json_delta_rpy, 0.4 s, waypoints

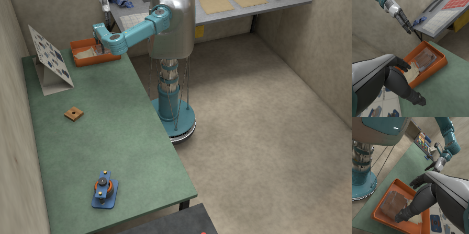R 438 -136 227, 1 0 -100, -27 96 0, 90, tips 15 -5 125, 21 99 125, 4 99 125. L 438 131 191, 1 0 -100, -45 89 0, 90, tips 15 6 124, 21 -99 125, 4 -99 125. Base. Camera -96 1939 1512, 1 -68 -73, -100 -5 3

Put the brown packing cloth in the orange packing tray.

{"right": {"position": {"x": -1.0, "y": -0.2, "z": 1.0}, "rotation": {"roll": 0.0, "pitch": 0.0, "yaw": -0.3}, "thumb": {"thumb_x": 0.1, "thumb_y": 0.1, "thumb_z": 0.0}, "index": {"index_x": -0.1, "index_y": -0.4, "index_z": -0.1}, "middle": {"middle_x": 0.1, "middle_y": -0.5, "middle_z": -0.1}}, "left": {"position": {"x": -4.1, "y": 8.7, "z": 0.7}, "rotation": {"roll": -0.1, "pitch": 0.5, "yaw": 0.4}, "thumb": {"thumb_x": 0.1, "thumb_y": -0.6, "thumb_z": -0.2}, "index": {"index_x": -0.1, "index_y": -0.2, "index_z": -0.1}, "middle": {"middle_x": 0.1, "middle_y": -0.2, "middle_z": 0.0}}}
